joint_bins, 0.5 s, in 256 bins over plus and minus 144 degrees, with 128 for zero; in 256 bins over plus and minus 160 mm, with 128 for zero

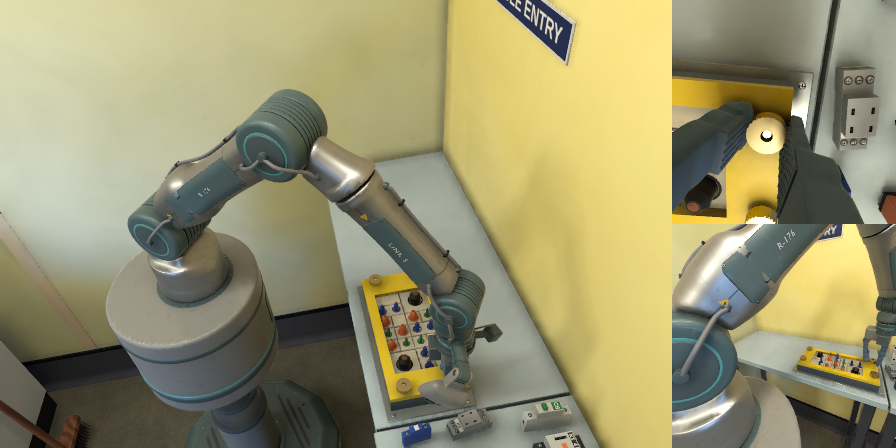R joints 52 45 95 0 40 158, 392 -469 59, 0 -1 -100, -50 -86 0, 26. Torso joints 234. Base. Camera 40 -889 973, 27 69 -67, 89 -45 -11

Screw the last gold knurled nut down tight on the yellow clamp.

128 128 128 128 128 132 109 128 128 128 128
